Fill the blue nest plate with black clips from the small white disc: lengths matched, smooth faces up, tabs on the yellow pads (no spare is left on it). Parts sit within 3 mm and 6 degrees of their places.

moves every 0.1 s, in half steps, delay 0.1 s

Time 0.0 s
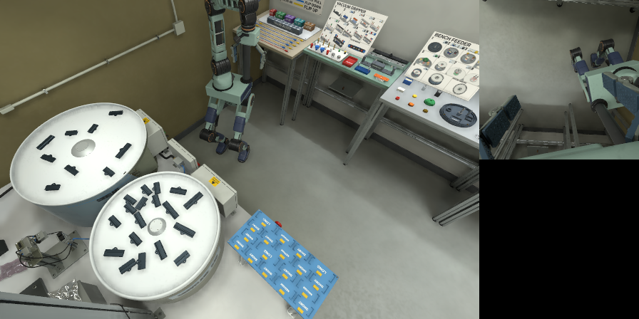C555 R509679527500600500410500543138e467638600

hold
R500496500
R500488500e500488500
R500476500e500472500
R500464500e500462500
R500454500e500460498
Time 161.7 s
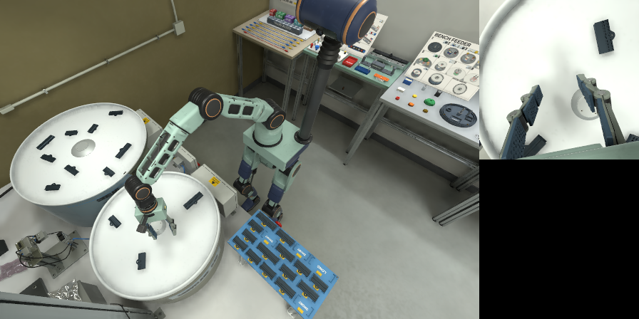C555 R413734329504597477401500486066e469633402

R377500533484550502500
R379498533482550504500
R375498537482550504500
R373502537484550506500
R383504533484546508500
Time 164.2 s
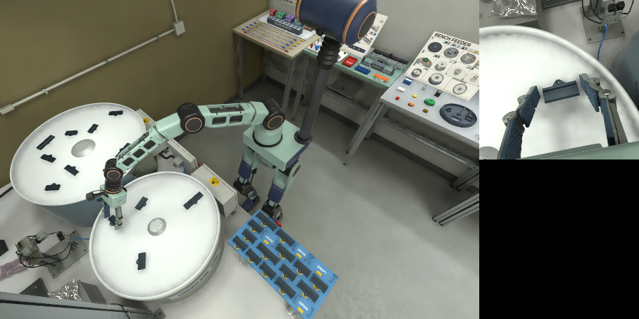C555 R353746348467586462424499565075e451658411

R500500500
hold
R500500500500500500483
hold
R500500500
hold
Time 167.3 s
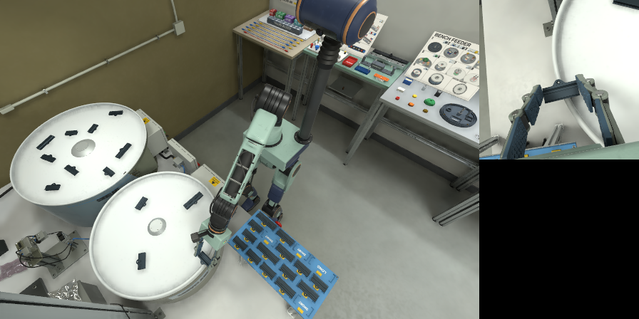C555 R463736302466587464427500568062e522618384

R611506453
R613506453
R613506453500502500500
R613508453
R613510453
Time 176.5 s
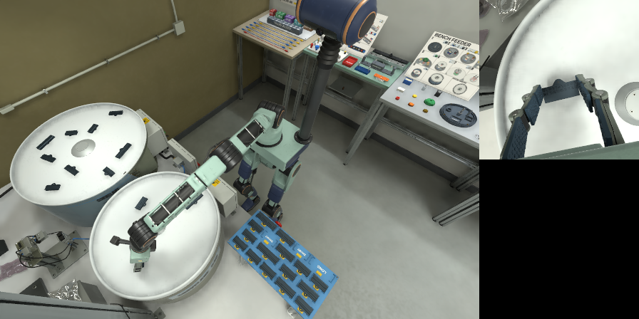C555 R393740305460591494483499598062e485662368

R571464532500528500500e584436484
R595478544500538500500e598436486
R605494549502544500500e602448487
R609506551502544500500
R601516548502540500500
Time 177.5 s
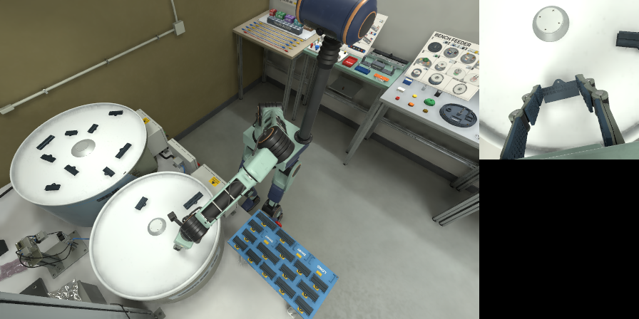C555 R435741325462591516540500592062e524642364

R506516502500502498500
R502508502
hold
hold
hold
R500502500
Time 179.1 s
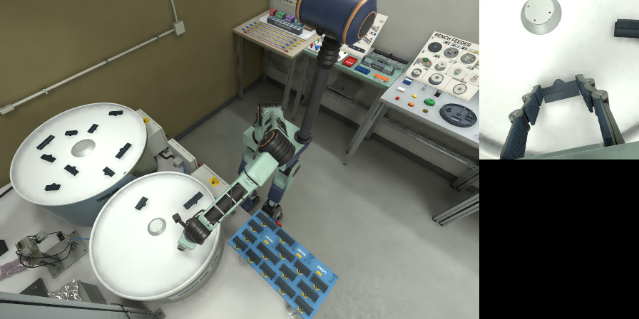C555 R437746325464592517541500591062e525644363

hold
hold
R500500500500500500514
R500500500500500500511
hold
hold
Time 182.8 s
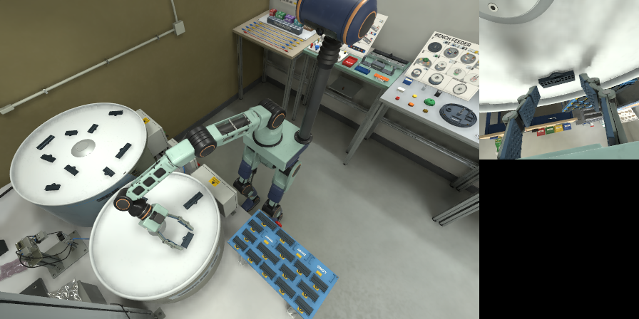C555 R434745327564570470542500591075e461665388

R500506500
hold
hold
hold
R500500498500500502483
hold
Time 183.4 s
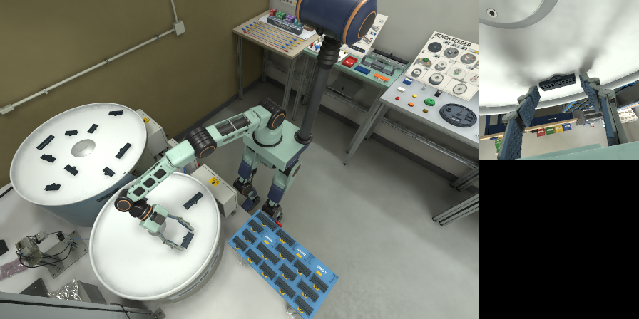C555 R434746327564570470542500591075e461666388

R500500500
hold
hold
R500500500500500500495
R500496500
R500486500
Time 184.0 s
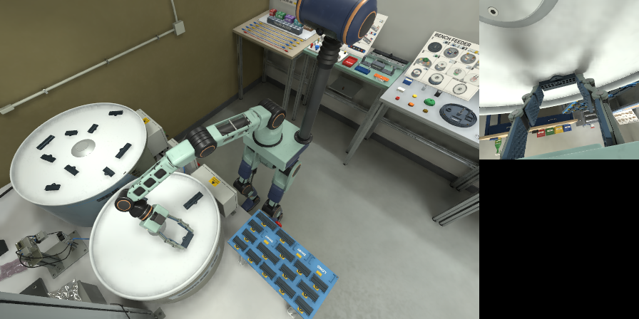C555 R434746327564571470542501591062e461666388

R500474502
R500462502502496500500
R496460506504488506500
R490464514504476512500
R487472522504466516500
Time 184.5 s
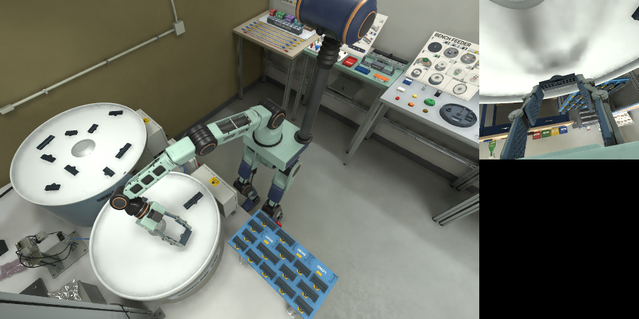C555 R433737328563575478533501594062e463663387

R483480526506458520500
R483484528505454524500
R483488528503452526500
R483492530501452526500
R481494528499452526500e543454477
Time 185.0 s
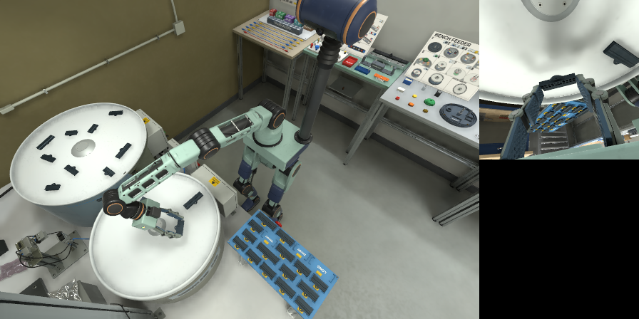C555 R429733336548587504491501600062e467662383

R481496528495454526500
R481496528493454526500
R481496528493452524500
R481498528491452524500
R481500526487454522500
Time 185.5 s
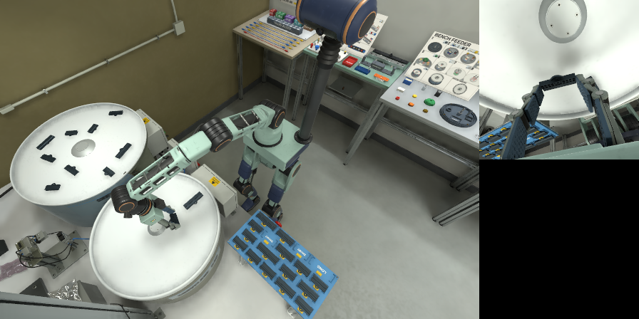C555 R424732343525596513453501588062e477648381

R483500526485454520500
R483500526483452520500
R483502526482452518500
R483500526480454516500
R481502524478454515500
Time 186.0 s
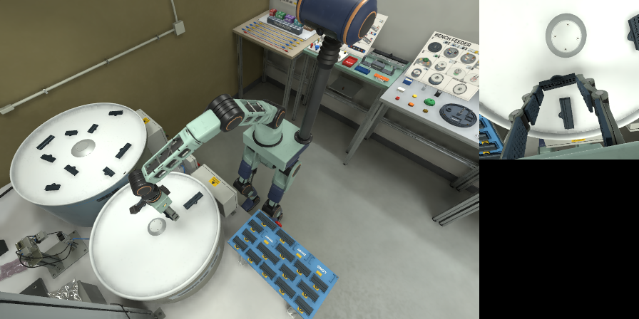C555 R419733350503600503420500559062e487630387

R481502526476452511500
R483504526476454509500
R483506524476454507500e479478557
R483506524476454505500e469486557
R483506524474454503500e460496563
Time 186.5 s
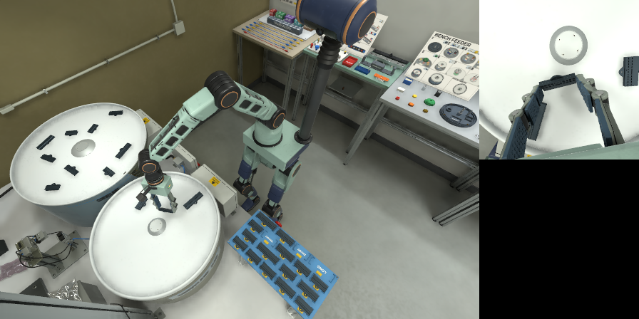C555 R414734357497598481402500519062e484620402

R483506526472452501500
R485506526472452499500
R485508526474452495500
R485510526476454493500
R483512526474454491500
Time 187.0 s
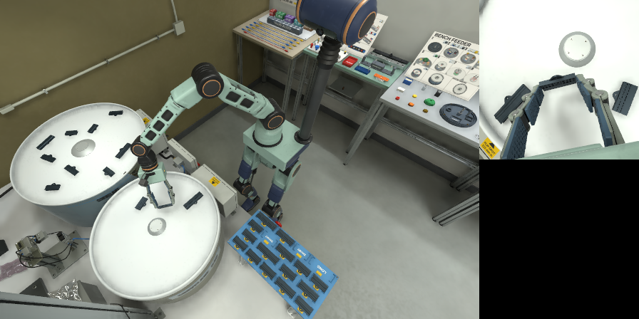C555 R410736364512590459403501475062e471623419

R485512524474452489500
R485514526476452489500
R485516524480458489500
R487516522484462486500
R490516518488470488500
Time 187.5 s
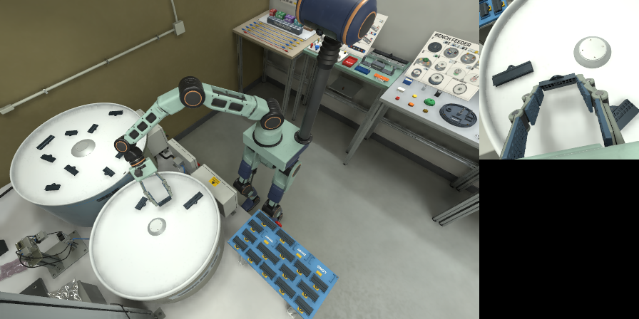C555 R405739371540578452423500437062e453642428

R494516514490476490500
R496516510492482492500
R496516508496488494500
R498514504498494498500
hold
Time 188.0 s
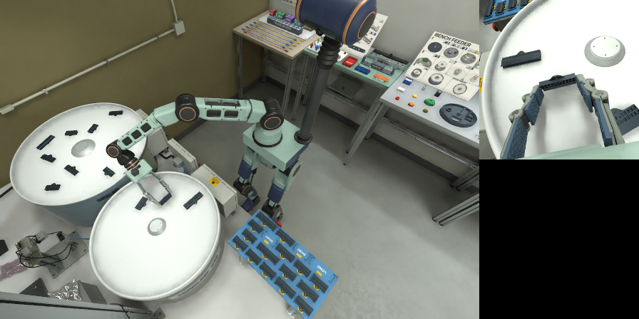C555 R404744375554571455436501423062e445661428

R500500500500500500500
hold
hold
R500504500
R500508500
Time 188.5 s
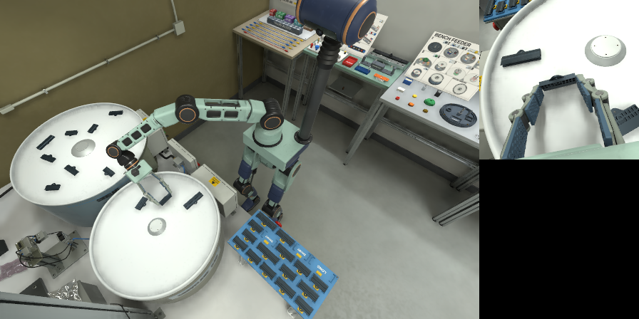C555 R404744375554571455436500423062e444663428

R500510500
R500510498
R500510500
R500510500
R500500500
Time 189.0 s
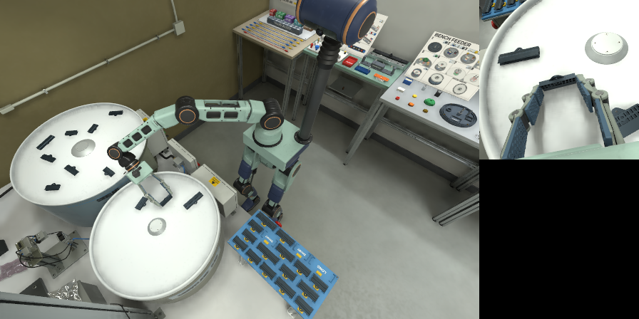C555 R404746374555571455436500423062e444664428

hold
hold
hold
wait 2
R500500500500500500517
hold
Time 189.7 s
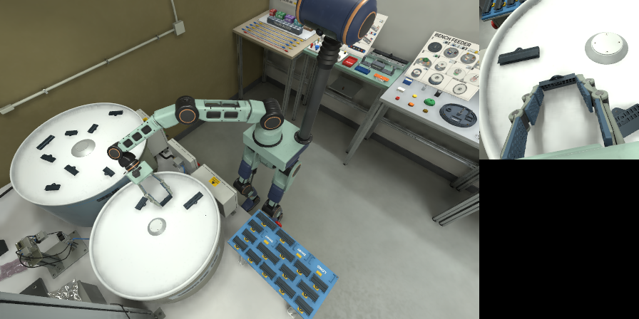C555 R404746374554571455436500423062e444664428

hold
hold
hold
R500498500504500504500
R500498498508500508500
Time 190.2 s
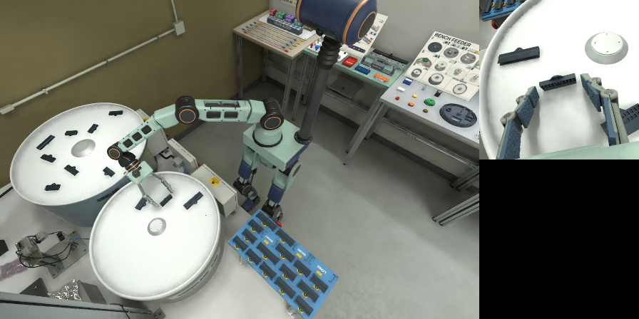C555 R404746374555571455436500423079e444664428

R504494496512500516500
R506494496519500524500
R508490496525498529500
R508490494531498537500
R510490494533500541500
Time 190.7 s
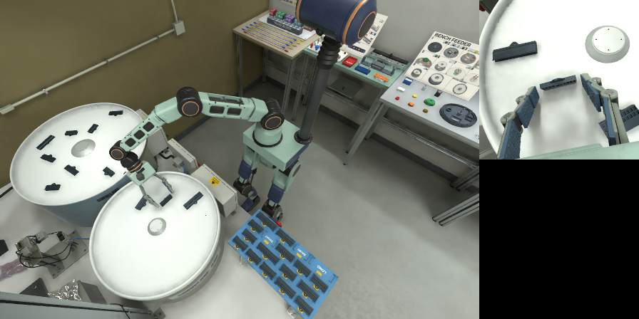C555 R405745373541584466436500423079e451648424

R510490492535500541500
R510492492535500541500
R510494492535498541500
R510496492535498541500
R510498492535500541500
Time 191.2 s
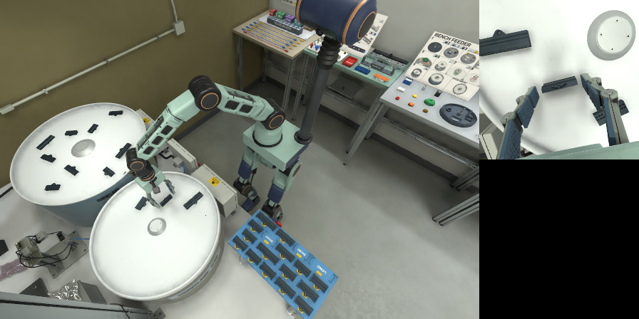C555 R407743371505600496436500423079e471628409

R510500492535500541500
R510500492535500541500
R510502492535500541500e588522404
R510504492535500543500e590538400
R508506492533500539500e580548410
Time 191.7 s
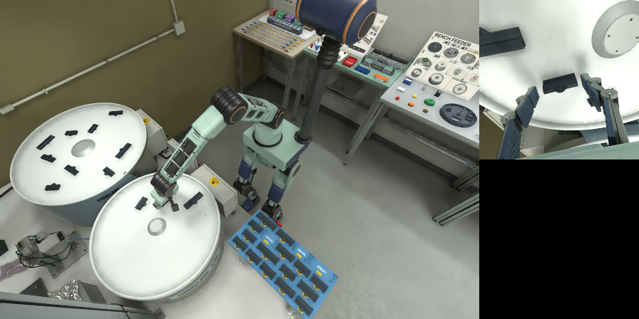C555 R410743370469591526436500423079e492626388

R506506494529500531500e566552424
R504504496523500523500
R504502496514500518500
R502502500508500510500
R500502502
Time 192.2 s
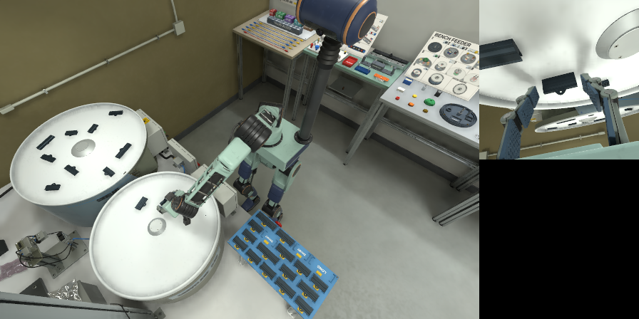C555 R412744368447572544436500423079e508637370

hold
hold
R500506498500500502500
R500510498
R502510498
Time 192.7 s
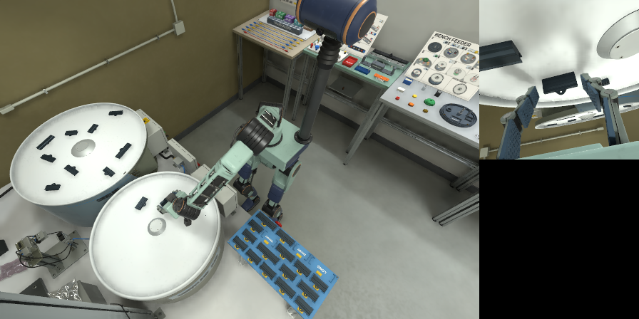C555 R412744368446571546436500423079e509639369

R502508500498500500500
R500506500
R500504500
hold
hold
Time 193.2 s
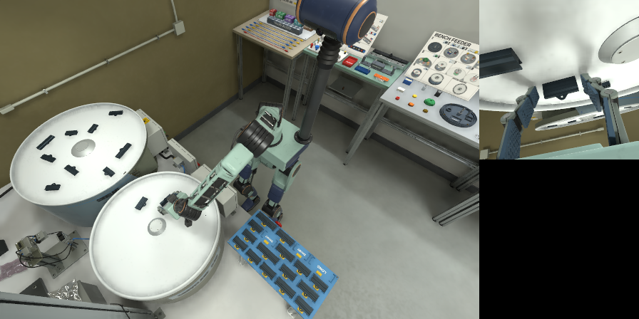C555 R412746368445571545436499423079e509640368

hold
R500500500500500500479
hold
hold
hold
hold
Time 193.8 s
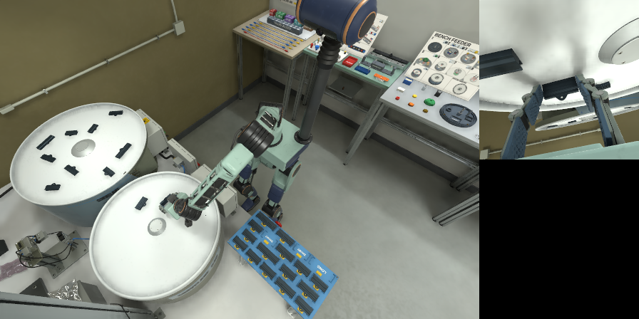C555 R412746368445571545436499423062e509640368

hold
R500494500500500500495
R500486500
R500472498
R504462496500498498500
R520458484496490492500
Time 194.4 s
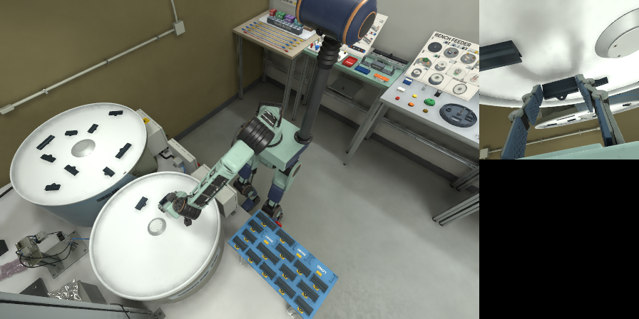C555 R412742367445571545436499423062e509638369

R541462465488482484500
R563468450483474474500
R579480440483466466500
R590488436483462462500
R598492436483462460500
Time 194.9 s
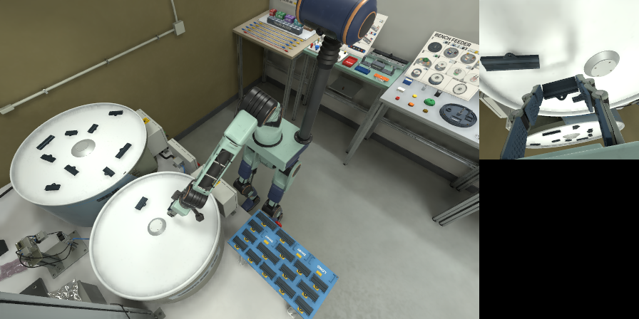C555 R427734355454586523456500410062e511621383

R600496437485462460500
R605500441489462458500
R609504445493462456500e477490529
R611506449495462456500
R613508455499460456500
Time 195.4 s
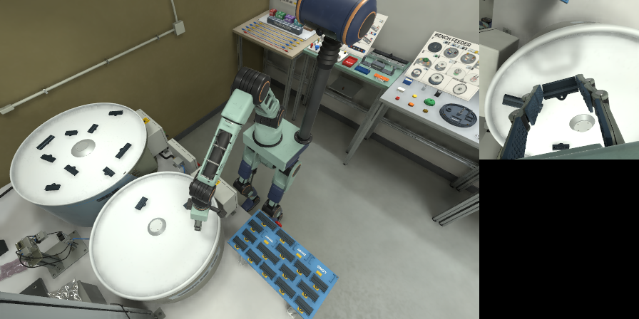C555 R456733339484599502491500400062e507612397

R613510461501462456500
R613512465505462454500
R611512469507462456500
R609514473511462458500
R607516477513462458500
